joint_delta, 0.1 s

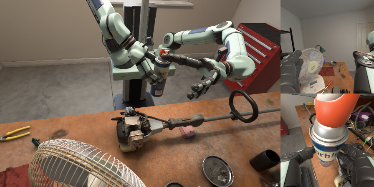R joints -1 6 9 111 22 45 1, 577 -66 341, 40 68 -61, 87 -50 1, 58, tips 0 -42 176, 15 38 178, -15 40 178. L joints 15 50 47 67 32 62 -27, 736 -72 476, 12 -98 12, -99 -13 -1, 152, tips 0 92 176, 15 -91 178, -15 -91 178. Torso joints 528. Camera 1077 -296 756, -67 20 -71, 21 97 8

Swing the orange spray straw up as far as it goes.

R500501500499500503502486t500523494i500482496m500480496 L505500499504502502503500t500499500i500500500m500500500
